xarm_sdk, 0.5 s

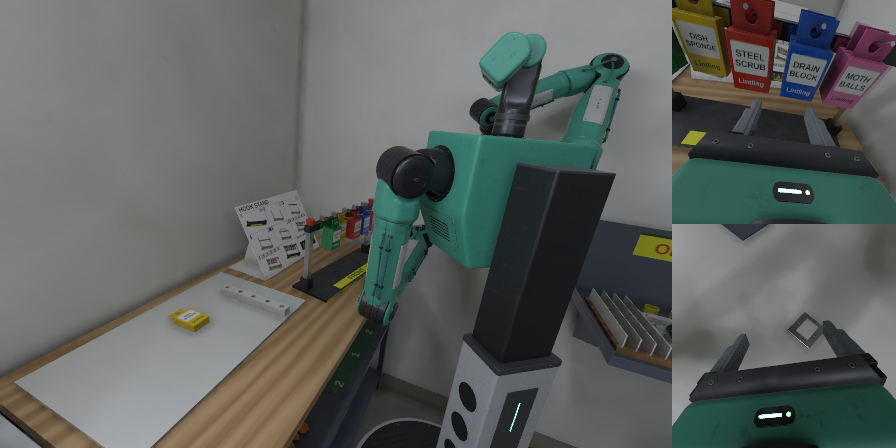R 361 -288 551, 25 -78 -58, 25 63 -74, 110. L 512 113 170, 73 64 -26, 66 -75 1, 64. Base. Camera -608 605 608, 91 -27 -31, -25 -96 9
right.set_servo_cartesian([361.4, -288.1, 550.9, -128.1, 20.8, -177.6])
right.set_gripper_position(850)
left.set_servo_cartesian([512.4, 112.5, 170.0, 176.8, -75.0, 44.6])
left.set_gripper_position(495)
base.move(0.0, 0.0, 0.0)

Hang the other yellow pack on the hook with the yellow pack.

right.set_servo_cartesian([361.6, -286.7, 551.2, -128.0, 20.9, -177.5])
left.set_servo_cartesian([433.5, 193.9, 126.9, 176.8, -65.7, 45.5])
